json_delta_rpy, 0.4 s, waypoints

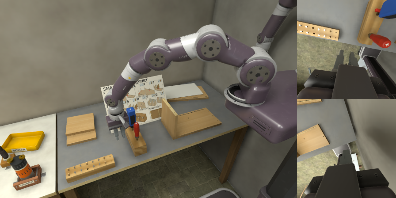R 385 -273 1124, -1 0 -100, -20 -98 0, 0. L 335 590 1003, -1 -1 -100, 1 -100 1, 20. Base. Camera -307 698 1659, 76 -31 -57, -39 -92 -2

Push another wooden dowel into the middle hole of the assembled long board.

{"right": {"position": {"x": -0.3, "y": -0.7, "z": -0.5}, "rotation": {"roll": -0.1, "pitch": 0.1, "yaw": 0.0}}, "left": {"position": {"x": -2.0, "y": 1.6, "z": -99.6}, "rotation": {"roll": 0.5, "pitch": -0.2, "yaw": 0.0}}}
